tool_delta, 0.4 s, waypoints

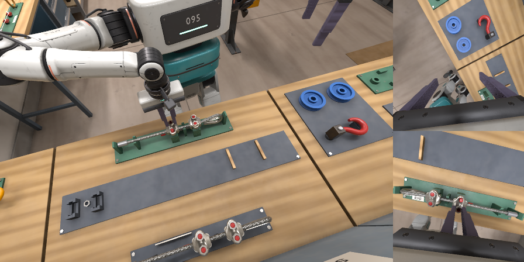R -124 552 348, 0 100 0, -94 0 -35, 18. L 345 347 551, 0 100 0, -6 0 -100, 128. Base. Camera 646, -4 87 48, 100 5 0

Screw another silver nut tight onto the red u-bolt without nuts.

R500500499500500568515 L500500500500501501500 B500500500
